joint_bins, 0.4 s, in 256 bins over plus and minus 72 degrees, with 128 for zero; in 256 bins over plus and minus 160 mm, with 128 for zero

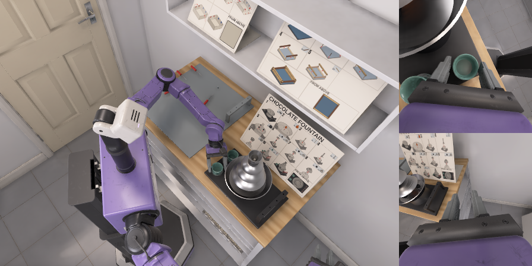R joints 111 65 64 65 136 66 -88, 660 -404 255, 55 65 -53, 76 -65 0, 31. L joints 78 56 85 117 84 61 -60, 417 77 51, -6 -57 -82, -100 9 1, 65. Torso joints 778. Base. Camera 200 -490 1325, 12 52 -85, 98 -22 0

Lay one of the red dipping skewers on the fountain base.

128 128 128 128 128 128 128 85 138 137 129 130 131 143 117 76 128 128 128 128
